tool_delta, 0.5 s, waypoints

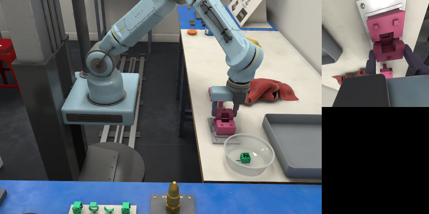R 237 526 722, 0 100 -1, -100 0 1, 54. Camera 583, 1 58 82, 100 -2 0

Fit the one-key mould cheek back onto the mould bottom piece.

R505501505500500499495
